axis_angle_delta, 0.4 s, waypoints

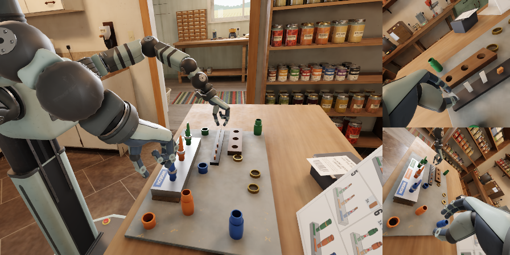R 562 -270 219, -1 1 -100, 58 81 0, 31, tips 12 18 104, 20 61 105, 5 62 105, -9 34 55. L 635 242 61, -3 -25 -97, -99 -9 5, 5, tips 13 -26 104, 13 -52 105, 5 -37 62, -8 -34 55. Base. Camera 717 -565 460, -23 86 -45, 97 22 -8

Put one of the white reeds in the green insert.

right position: 0.0 0.0 0.0; gripper: 3.1; thumb: 0.0 0.0 0.0; index: 0.0 -0.1 0.0; middle: 0.0 0.0 0.0; ring: 0.0 0.0 0.0
left position: 0.0 0.0 0.0; gripper: 0.0; thumb: -0.1 -0.4 0.0; index: 0.0 0.5 0.0; middle: 0.0 0.0 0.0; ring: 0.0 0.0 0.0
base: 0.0 0.0 0.0
